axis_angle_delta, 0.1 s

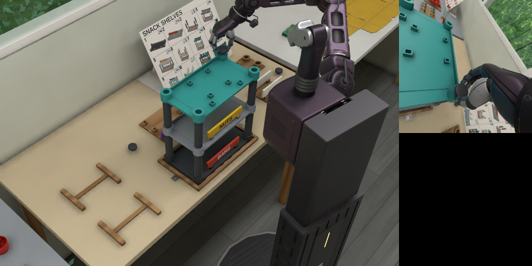R 463 -29 362, 0 -4 -100, 44 90 -4, 26, tips 12 20 104, 20 59 105, 5 58 105, -9 36 47, -18 35 43. Base. Camera -668 874 1405, 57 -41 -71, -58 -82 1

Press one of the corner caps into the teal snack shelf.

position: 0.0 0.0 -0.2; gripper: 1.1; thumb: 0.2 1.4 -0.3; index: -0.2 -0.7 -0.1; middle: 0.0 -0.6 -0.2; ring: 0.0 0.0 0.0; little: 0.0 0.0 0.0
base: 0.0 0.0 0.0
